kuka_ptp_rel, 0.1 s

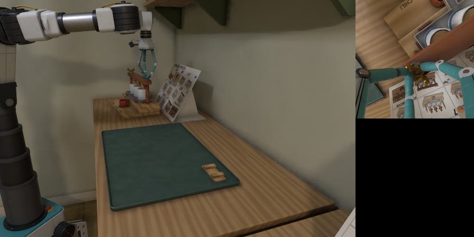R joints 103 68 -97 105 95 -93 51, 538 -418 216, 0 0 -100, 97 -23 0, 13, tips 0 -10 198, 17 8 199, -5 -9 194. Torso joints 430. Base. Camera -574 -1146 426, 85 41 -32, 44 -90 1

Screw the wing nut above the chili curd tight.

PTP_REL {A1 0.04, A2 -0.04, A3 0.00, A4 -0.04, A5 0.09, A6 -0.15, A7 -0.07}
GRIP(13.9)
SET_thumb({thumb_x 0.0, thumb_y -1.1, thumb_z -0.2})
SET_middle({middle_x -1.0, middle_y 0.3, middle_z 0.0})
